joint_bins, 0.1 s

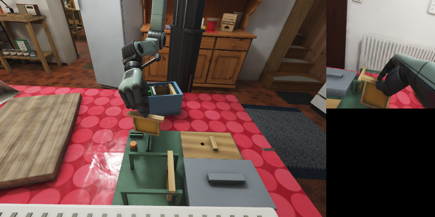R joints -45 8 92 31 -43 -5, 430 525 209, -10 55 -83, 68 65 34, 0, tips 20 47 146, 22 69 149, 9 54 77, -14 51 67. Torso joints 764. Base. Camera 600 904 539, -43 -67 -60, -86 50 5

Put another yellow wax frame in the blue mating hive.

121 118 144 101 127 158 0 128 128 128 128 128 128 128 128 128 128 128 128 128 128 128 128
